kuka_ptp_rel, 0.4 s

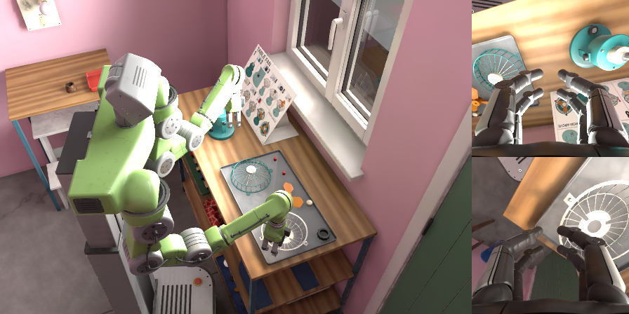R joints -21 -15 68 57 123 143 84, 462 -50 81, -1 -1 -100, 49 87 -2, 21, tips 18 -19 147, 18 19 147, -18 19 147, -18 -19 147. L joints 52 -18 90 44 111 158 -25, 334 521 175, 0 1 -100, -9 100 1, 22, tips 18 19 147, 18 -19 146, -18 -19 147, -18 19 147. Torso joints 693. Base. Camera 291 -895 1486, 3 68 -74, 100 -4 0

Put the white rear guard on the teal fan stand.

R: PTP_REL {A1 -2.12, A2 4.42, A3 -4.42, A4 -0.59, A5 0.95, A6 -1.22, A7 7.21}
R: GRIP(21.7)
L: PTP_REL {A1 -15.05, A2 5.52, A3 -4.35, A4 -1.00, A5 -1.58, A6 1.60, A7 6.14}
L: GRIP(22.0)
